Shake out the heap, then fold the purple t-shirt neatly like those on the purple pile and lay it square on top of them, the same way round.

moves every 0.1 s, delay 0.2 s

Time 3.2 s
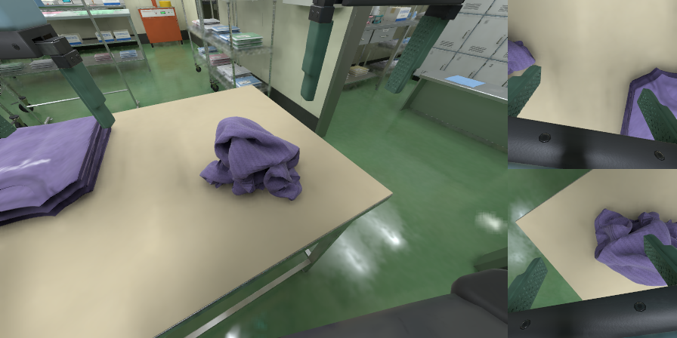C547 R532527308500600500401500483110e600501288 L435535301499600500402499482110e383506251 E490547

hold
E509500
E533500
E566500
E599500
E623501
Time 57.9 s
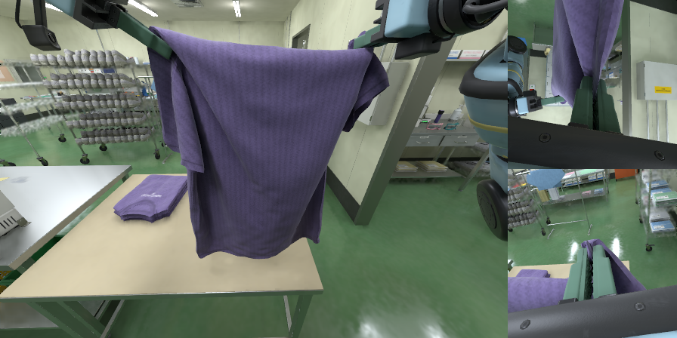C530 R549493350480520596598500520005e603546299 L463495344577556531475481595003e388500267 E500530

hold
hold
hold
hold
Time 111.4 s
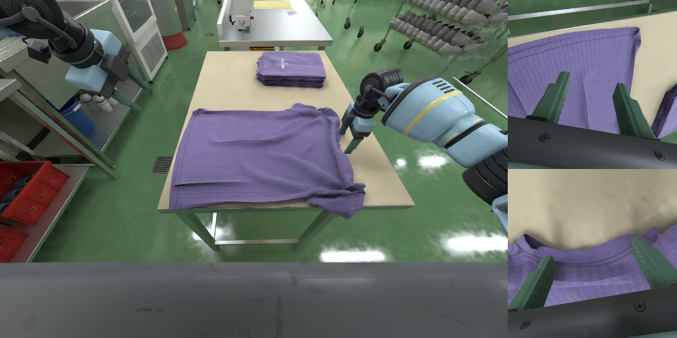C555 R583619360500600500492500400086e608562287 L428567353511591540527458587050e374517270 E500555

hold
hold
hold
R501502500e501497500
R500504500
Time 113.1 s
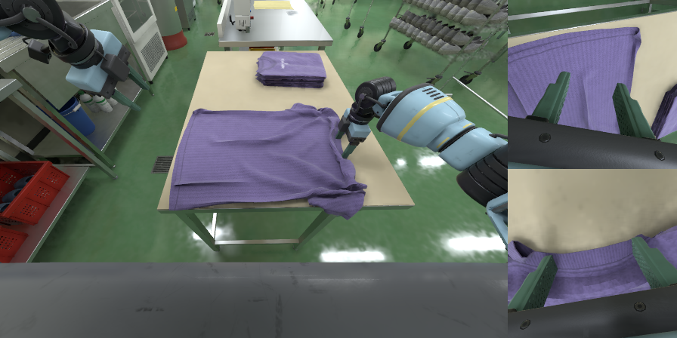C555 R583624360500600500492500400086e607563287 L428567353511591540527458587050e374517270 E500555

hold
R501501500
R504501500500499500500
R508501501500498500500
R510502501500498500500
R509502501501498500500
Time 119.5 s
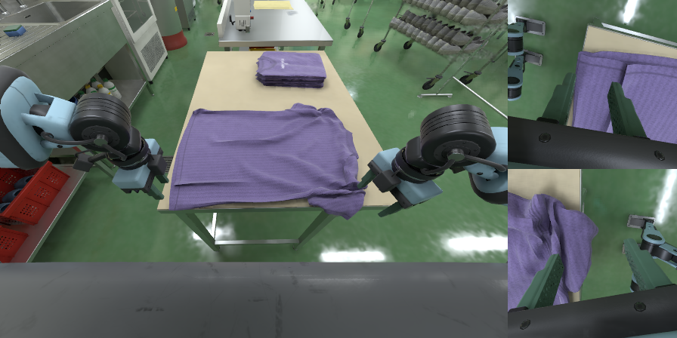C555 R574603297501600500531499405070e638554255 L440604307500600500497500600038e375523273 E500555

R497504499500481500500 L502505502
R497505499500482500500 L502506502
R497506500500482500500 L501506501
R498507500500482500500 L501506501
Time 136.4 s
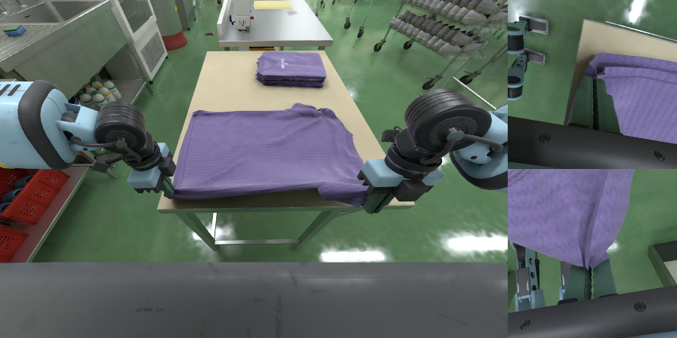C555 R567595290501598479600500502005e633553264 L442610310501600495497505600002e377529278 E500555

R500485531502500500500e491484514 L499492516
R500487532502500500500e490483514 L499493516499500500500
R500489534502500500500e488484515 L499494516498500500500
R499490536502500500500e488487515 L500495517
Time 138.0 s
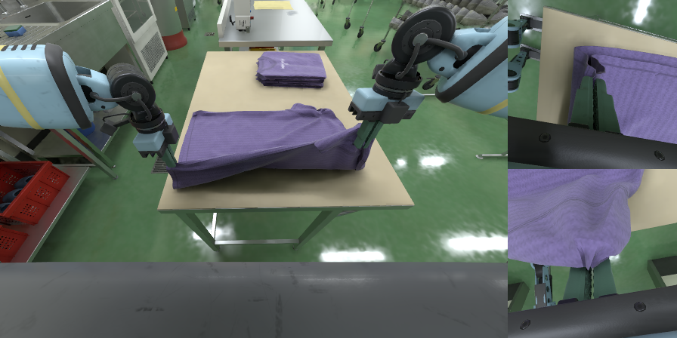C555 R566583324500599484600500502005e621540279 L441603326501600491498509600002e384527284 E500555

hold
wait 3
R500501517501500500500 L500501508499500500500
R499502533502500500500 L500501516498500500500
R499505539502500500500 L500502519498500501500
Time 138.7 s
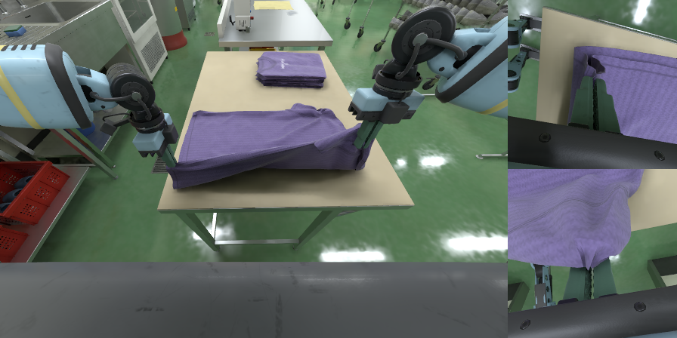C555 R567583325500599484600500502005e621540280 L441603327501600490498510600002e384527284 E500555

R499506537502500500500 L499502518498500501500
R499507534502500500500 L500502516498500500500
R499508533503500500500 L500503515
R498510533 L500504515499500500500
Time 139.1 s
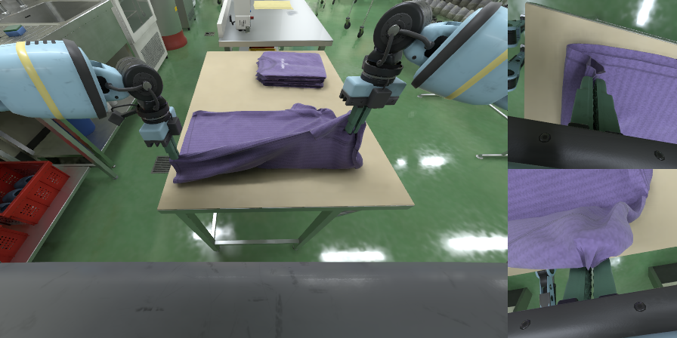C555 R566585341500599486600500502005e613540286 L441604335500599487497513599002e389529287 E500555

R498513532502500500500 L500505516499500500500
R498517530502500500500 L500508515498500500500
R499519528503500500500 L500509513
R499521525 L500509512499500500500
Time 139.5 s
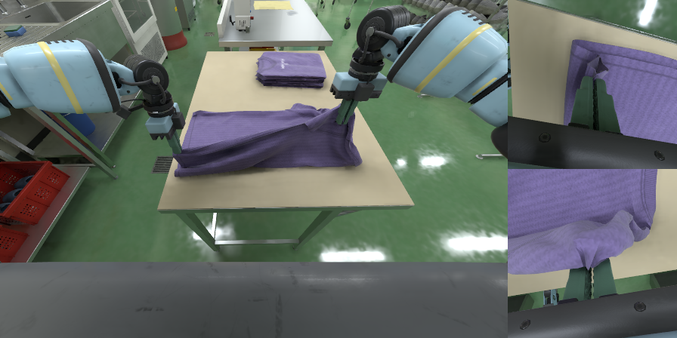C555 R566590355500599489600500502005e603542293 L441606342500599485497515599002e394531291 E500555

R498522522502500500500 L501510510499500500500
R498523518503500500500 L501511508499500500500
R499524515 L501512507499500500500
R499526512502500500500 L500512506499500500500
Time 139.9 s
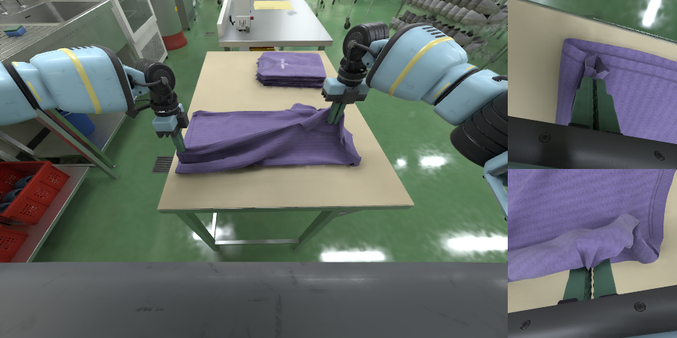C555 R565599365500600491600500502005e594545297 L441610346500599483497517598002e398535294 E500555

R498527511502500500500 L500513505499500500500
R498528509502500500500 L500514504498500500500
R498527506502500500500 L500513503
R499517503 L501508501
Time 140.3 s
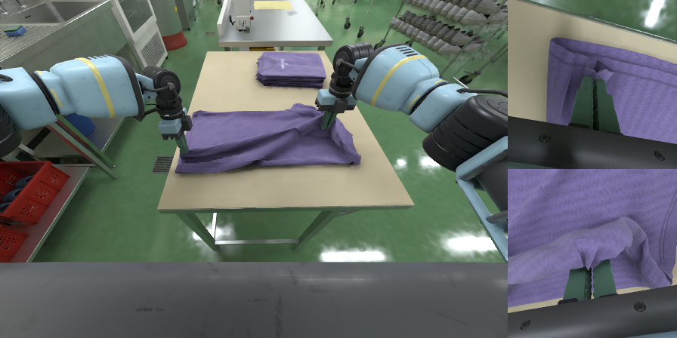C555 R565610370500600494600500502005e587550299 L441616349500598481497519598002e402538296 E500555

R500505501
hold
R500500500
hold
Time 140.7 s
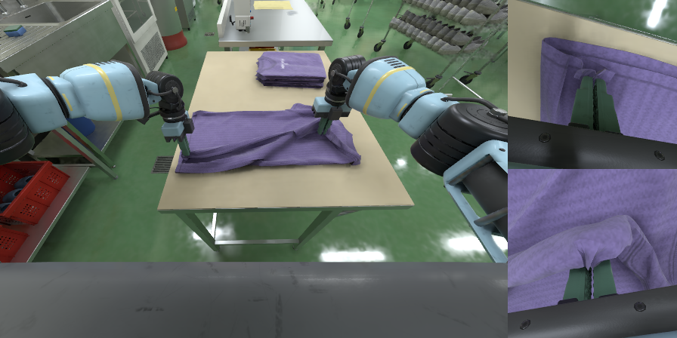C555 R564616371500600495600500503005e584554300 L441618349500598480497520598002e404541297 E500555

hold
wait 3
R501486489498500499500 L500495495501500500500
R502472479495500499500 L499489490
R503466474494500500500 L499486487502500500500
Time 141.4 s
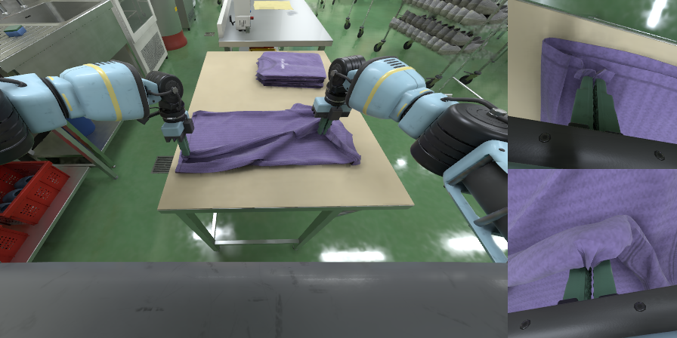C555 R564616371500600495600500503005e584554300 L441618349500598480497520598002e404541297 E500555

R502469473494500500500 L500487486502500500500
R502472473493500500500 L500489487502500500500
R502475473493500500500 L500490487502500500500
R502479472494500500500 L499492487502500500500e489488492
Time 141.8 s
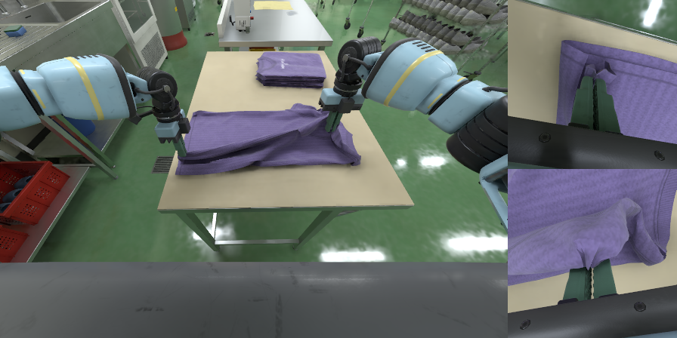C555 R565602360501599487600499503005e595548297 L441613344500599483497517599002e398536294 E500555

R502482471494500500500 L499493486502500500500e489490492
R502487471493500500500e516492491 L500495486502500500500
R502492472494500500500e516490491 L500497486502500500500
R502496471496500500500e518491490 L500499486
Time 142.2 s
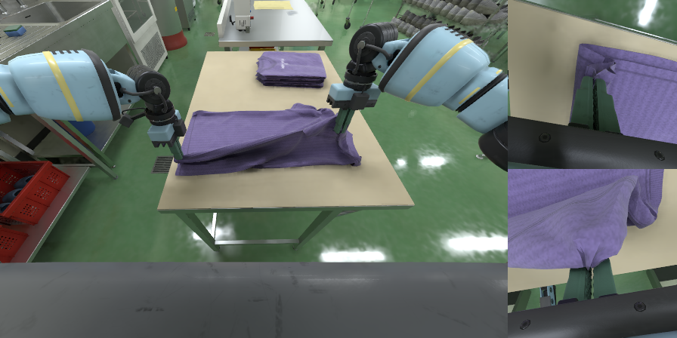C555 R566594348501598479600500503005e602545293 L441609338500599487497513599002e392532291 E500555

R502499471e520495487 L500500485501500500500
R502500471 L500499485
R501501471 L500500485501500500500
R501502471 L499502484
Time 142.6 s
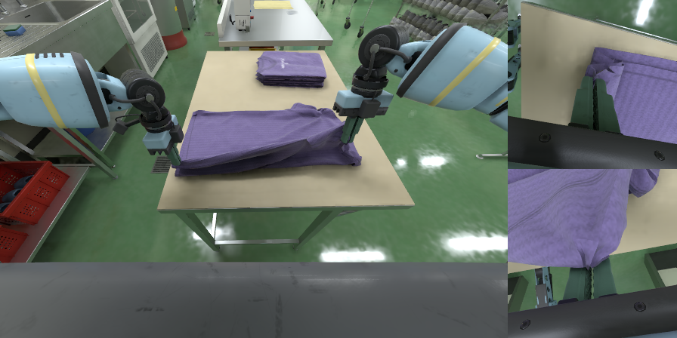C555 R566592336501597475600500503005e610542288 L441609331500599489497511599002e388531287 E500555

R502502471 L499501484501500500500
R502503469 L500501484
R502505469 L500501484501500500500
R501506469 L500502484
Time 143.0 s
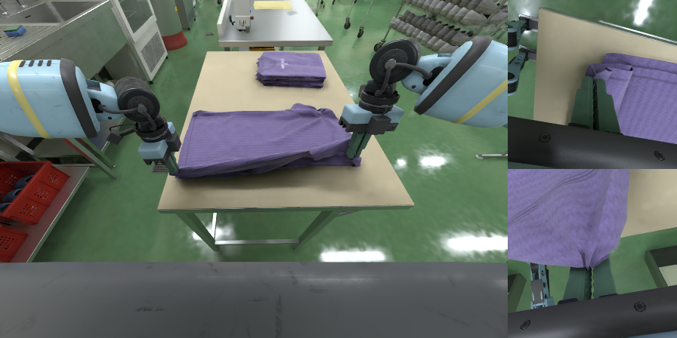C555 R567593323501597475600500503005e619542282 L441609325500600490497510600002e384530284 E500555

R501507471 L500503485501500500500
R501504482 L500502490
hold
R500500500
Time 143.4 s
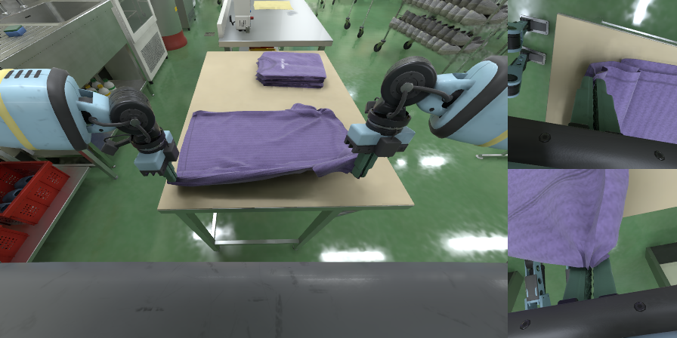C555 R567596310501597475600500503005e625544275 L441610318500600492497508600002e381530281 E500555

hold
hold
R500500500
hold
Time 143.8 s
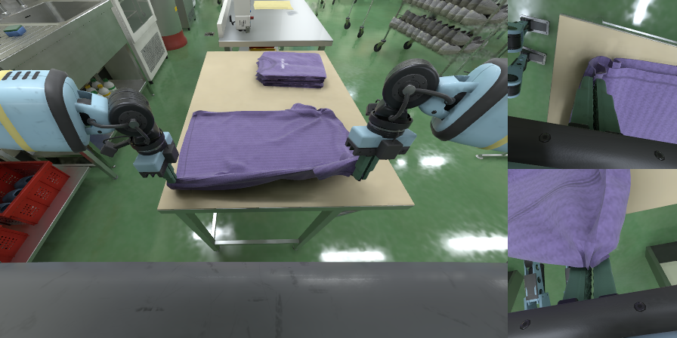C555 R567596310501597474600500503005e626544274 L441610318500600492497508600002e381530281 E500555

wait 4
R500493506 L499486511
R499486513 L498472521
R499484514 L499469522e508484503
R500487511 L499474519e507488503
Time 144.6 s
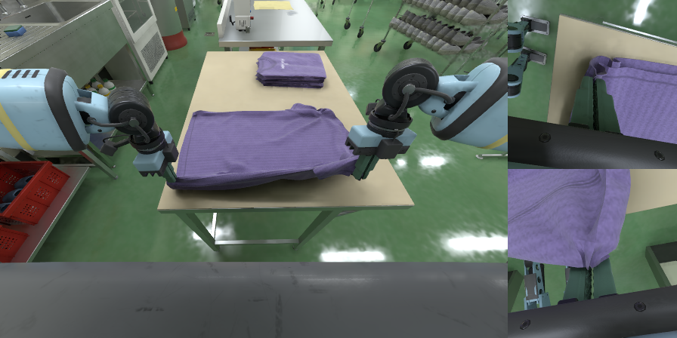C555 R567595311501597474600500503005e626544275 L441608320500600492497508600002e381529281 E500555

R500490509 L499478515e505492502
R500492508e496493504 L499483512e504495502
R500494505 L499489508e503495501
L500493505
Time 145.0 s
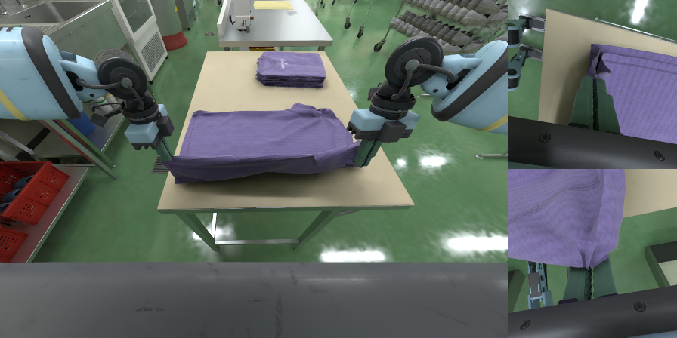C555 R567589316501597474600500503005e623542278 L440596328501600492497508600002e384524282 E500555

L500498501
R500502498 L500501498
R500505496 L499505494
R500507493 L500509491
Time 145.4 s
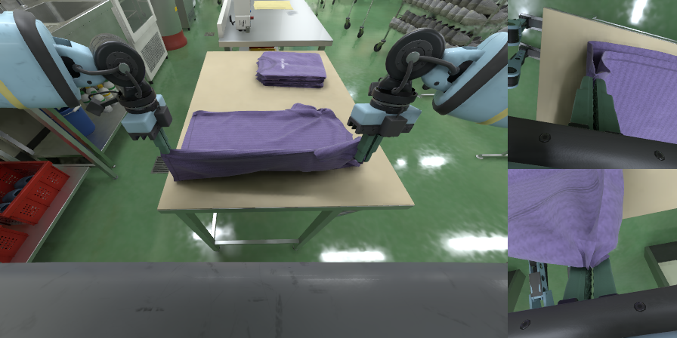C555 R567587317501597474600500503005e622540278 L440592330500600492497508600002e385523283 E500555

R500509491 L500512488
R500512489 L500515485
R501515487 L500520481
R501517485 L501524478
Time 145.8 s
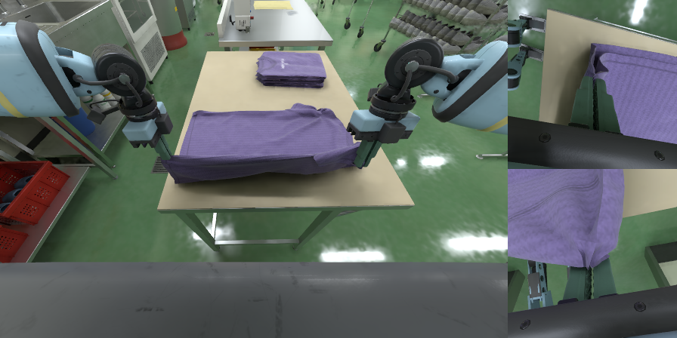C555 R567590314501597474600500503005e624541277 L440596327500600492497508600002e383524282 E500555

R501519482 L500528475
R500520481 L501528474
R500513488 L501519483
hold
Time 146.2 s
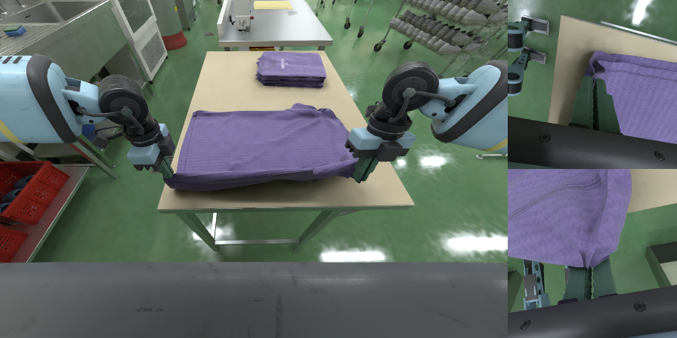C555 R567598308501597474600500503005e627544273 L440606317500600492497508600002e380528280 E500555

hold
L499500500
hold
hold
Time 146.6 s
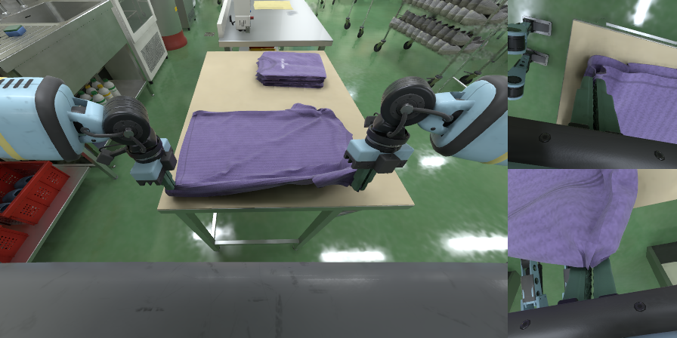C555 R567601305501597474600500503005e628546272 L441611313500600492497508600002e379530279 E500555

hold
hold
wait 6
R500507491 L501503496501499500500
R500513481 L501507492501498500500
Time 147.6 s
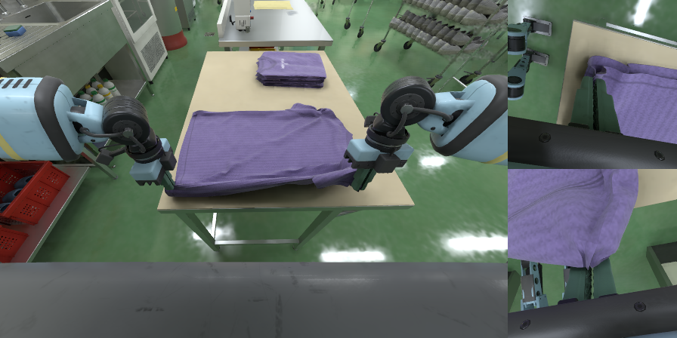C555 R567601305501597474600500503005e628546272 L441611313500600492497508600002e378530279 E500555

R501515477 L500509490501497500500e497501498
R500515478 L500508491502497500500e498500498
R500515479499501500500 L501508491502497500500
R500515478 L501509490502496501500
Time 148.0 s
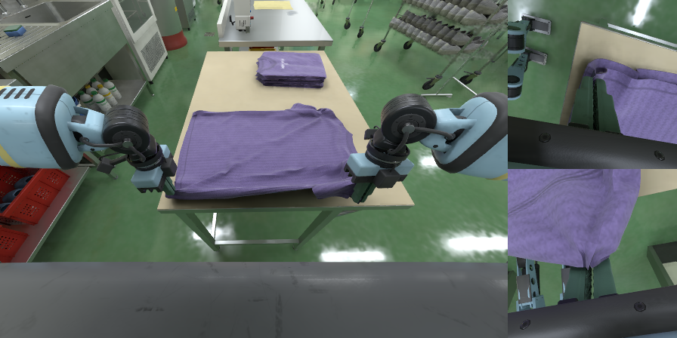C555 R567606297501597475600500503005e630548269 L441614310501600494494506600002e378531279 E500555

R500515478 L501509491502496501500
R499515478 L500508491502497500500
R500515479 L500508491501497500500
R500514479e504501493 L502509491501498500500e497512497
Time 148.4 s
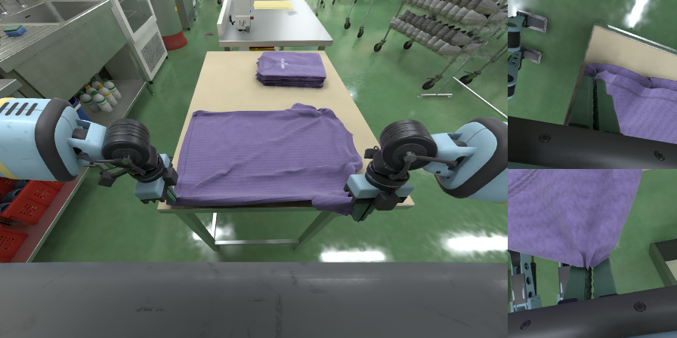C555 R567613288501597474600500502005e633550264 L441618306500600497489503599002e377532278 E500555

R500512482e503501495 L508508491501500499500e494532495
R500509487 L508506493e490549491
R500508489 L500504496501498500500e490554485
R500506490 L492503498502496501500e490545481
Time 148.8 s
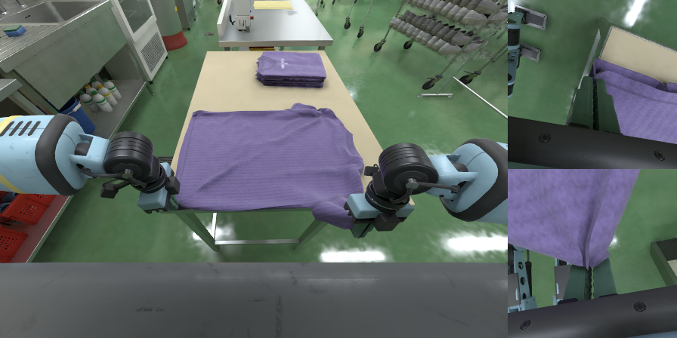C555 R567618280501597474600500502005e635552261 L443621302501600498487502599002e375539277 E500555

R500503494 L492502499e494525487
hold
hold
hold
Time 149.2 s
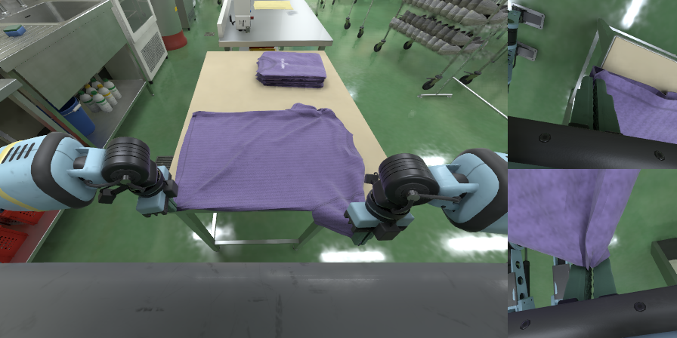C555 R567620276501597474600500502005e636553259 L441622301500600500483501599002e371557270 E500555

hold
hold
L500500499
hold
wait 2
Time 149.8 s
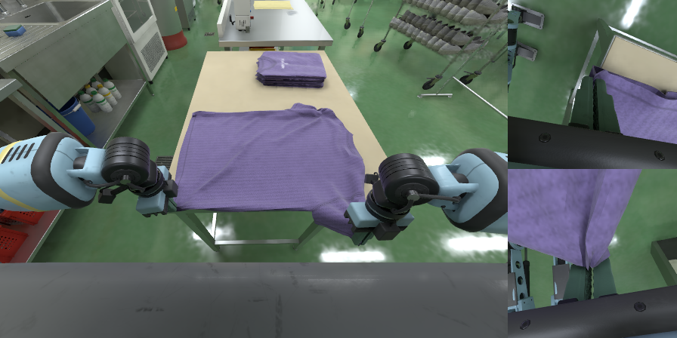C555 R567620276501596474600500502005e635553259 L441622301500600500484500599002e371557270 E500555

R501489505499500499500 L500493502498500500500
R501477510498500499500 L500487505496501500500
R501474514498500500500 L500485508495502500500
R501477515498500500500 L499487508495501500500
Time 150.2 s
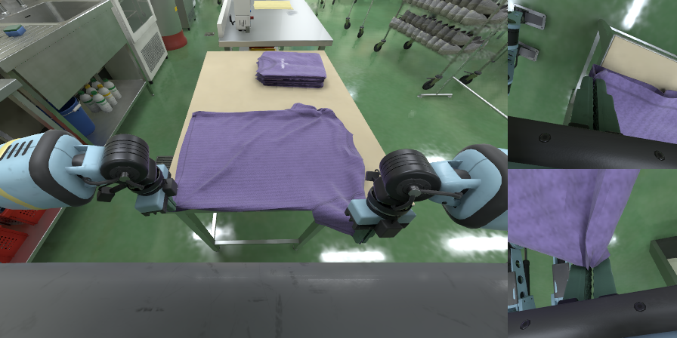C555 R567617278501596473600499502005e635552260 L441620301500600498484502599002e371557271 E500555

R501480516498499500500 L499488509495501500500
R501482518498499500500 L499490510495502499500
R501485520498500500500 L500491512496502499500
R500488522498500500500 L500492513497501500500
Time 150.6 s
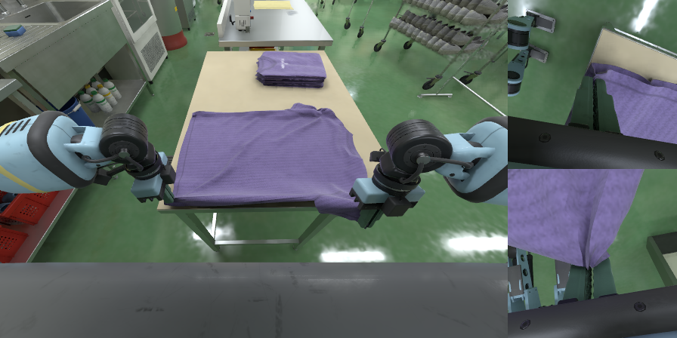C555 R568607285501595470600500503005e634549263 L441614305500600490486510599002e373554273 E500555

R500490525498500499500 L499493515497501500500
R499490528 L499494516496501500500
R499491529499500500500e489494515 L499495517496501500500
R500493530498500500500e487495516 L500496518497501500500
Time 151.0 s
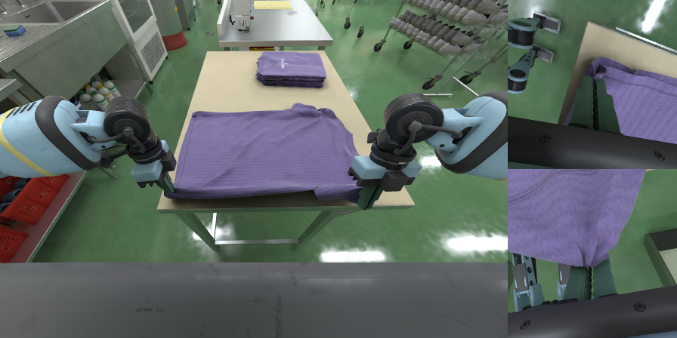C555 R568602295502594467600499503005e631547268 L441611311501599485488515598002e375553276 E500555

R500495530e486498516 L500496518497501500500
R499497529499500500500e486498516 L500498518497501499500
R499499529499500500500 L499500518497501499500
R498501529499500500500 L499500517496501500500
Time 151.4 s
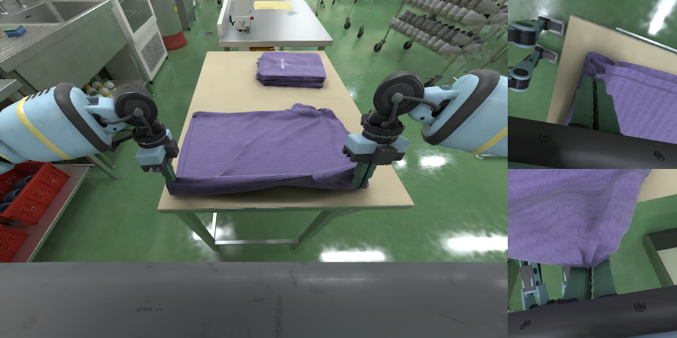C555 R567600308502594465600499503005e625546275 L441610319501598479490521597002e380553281 E500555

R498502530499500500500 L500500518497501500500
R499505530498500500500 L500503518497501500500
R499506529 L500503517496501500500
R499507528499500499500 L500503517496501500500
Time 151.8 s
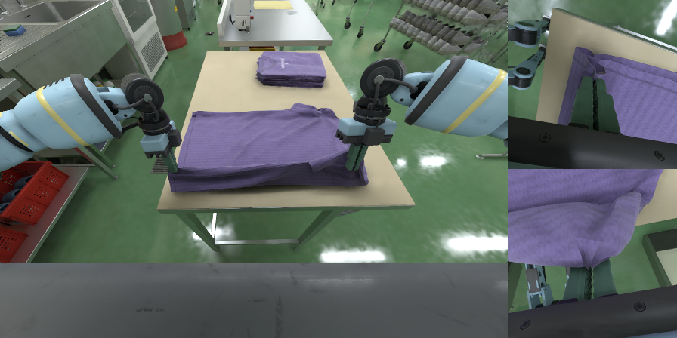C555 R567599320501593462600500503005e618545282 L440609326501597474491526596002e385553285 E500555

R499508526499500499500 L500504516497502500500
R498509524499500500500 L500505514497502499500
R498511521499500500500 L500506512496501499500
R498513518498500500500 L500507511496501500500
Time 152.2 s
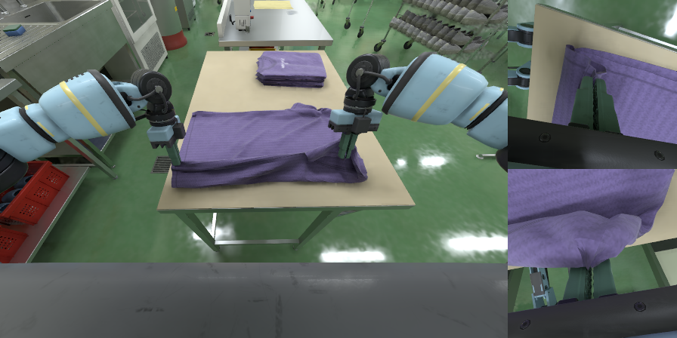C555 R567603332502591460600499503005e609547289 L440611333501595469494531595002e391554290 E500555

R498517517 L500509510496501500500
R499521516499500500500 L501511509496501500500
R498524514498500500500 L501513507495502500500
R498524511498500499500 L500514506496502500500
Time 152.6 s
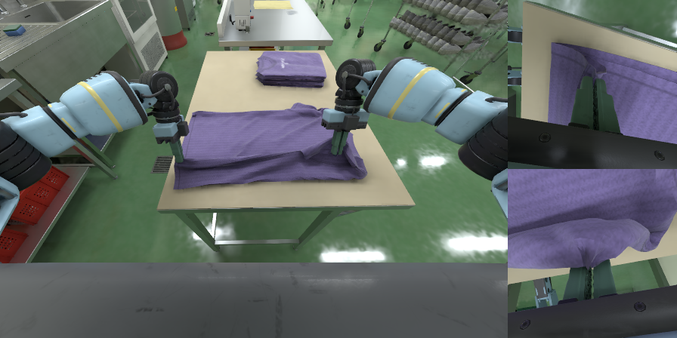C555 R566609340501590457600500502005e599550294 L440614338501593462495538593002e398555293 E500555

R499515507 L500509504498501499500
hold
R500500500 L500499500500500500500
hold
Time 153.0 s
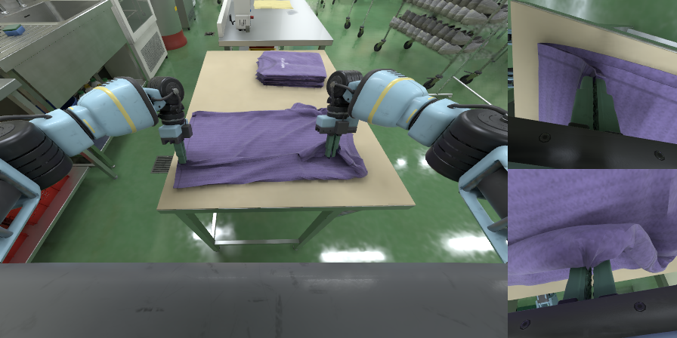C555 R565617344502589455600499503005e590554297 L440619340501591458498542591002e404558295 E500555

hold
hold
hold
R500500502 L500501505
R500501504 L500501510
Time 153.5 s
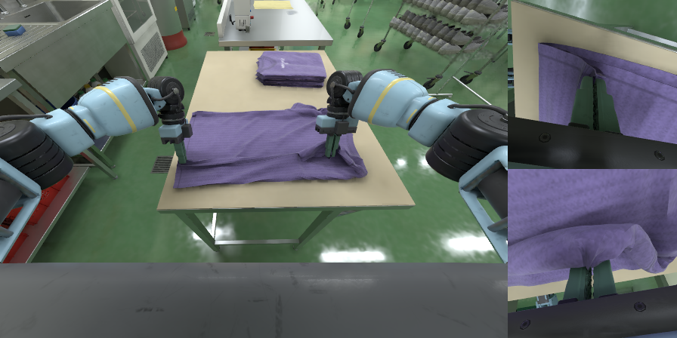C555 R565617344502589455600499503005e590554297 L440619340501591458497542591002e404558296 E500555

R500502505 L500501513
R499503505 L500501513
R500502505 L500502512
R500502505 L500502512
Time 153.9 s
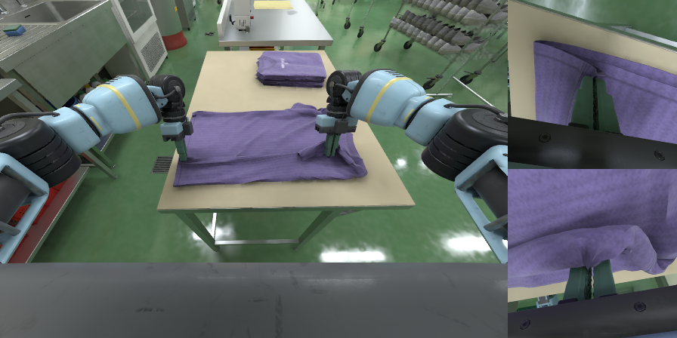C555 R565618345502589455600499502005e588555298 L440619343501591458497542590002e408558297 E500555

R500502505 L500501512
R500502505 L500501512
R500502505 L500501513
R500502505 L500501512
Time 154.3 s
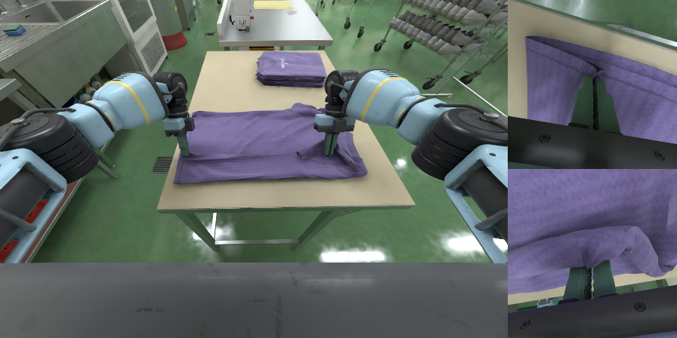C555 R565619348502589455600499502005e585555299 L440620349501590457497543590002e416557300 E500555

R500501503 L500500507
hold
hold
hold
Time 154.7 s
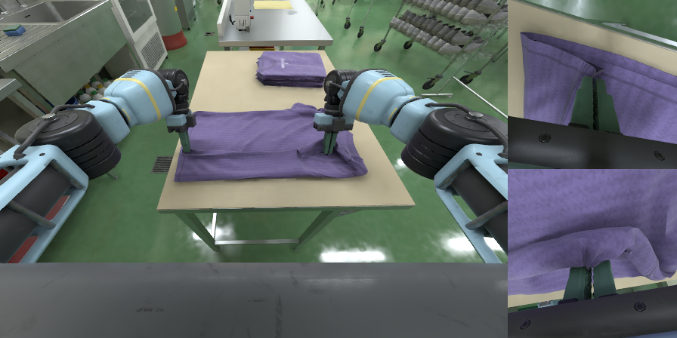C555 R565619349502589455600499502005e581556300 L440620353501590457498543590002e425557302 E500555

hold
R500500501500500501520 L500501500500500500514
hold
R500500500 L500500500
